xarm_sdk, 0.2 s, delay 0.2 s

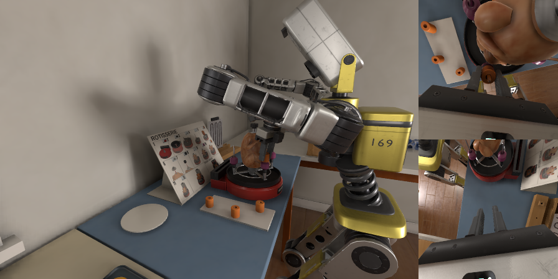R 396 -331 290, -18 46 -87, 93 37 0, 20. L 260 29 176, 19 -9 -98, -40 -92 1, 29. Base. Camera 63 768 435, 51 -83 -24, -86 -51 -3
right.set_servo_cartesian([396.2, -331.3, 289.9, -179.9, -29.4, 111.5])
right.set_gripper_position(153)
left.set_servo_cartesian([260.1, 29.0, 176.0, 179.6, -12.3, -23.3])
left.set_gripper_position(227)
base.move(0.0, 0.0, 0.0)

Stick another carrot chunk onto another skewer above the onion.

left.set_servo_cartesian([259.2, 29.4, 184.0, 179.6, -12.3, -23.3])
left.set_gripper_position(337)
base.move(0.1, 0.0, 0.0)
